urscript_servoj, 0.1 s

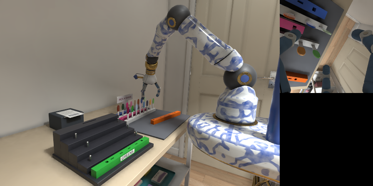R joints -21 43 -51 100 35 36 49, 576 -192 122, 23 -28 -93, -6 -96 27, 105, tips 0 -60 147, 52 30 147, -52 30 147. Torso joints 518. Base. Camera 28 758 325, 53 -83 -18, -84 -55 3
servoj([-0.3682, 0.7489, -0.8868, 1.7373, 0.6179, 0.6312, 0.8631])
rq_move(67)
set_thumb([0.000, -0.060, 0.147])
set_index([0.052, 0.030, 0.147])
set_middle([-0.052, 0.030, 0.147])
set_torso([0.518])
set_base([0.000, 0.000, 0.0000])

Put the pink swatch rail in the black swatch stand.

servoj([-0.3537, 0.7681, -0.8563, 1.7523, 0.6389, 0.5913, 0.8511])
rq_move(66)
set_thumb([0.000, -0.061, 0.147])
set_base([0.000, 0.000, 0.0001])
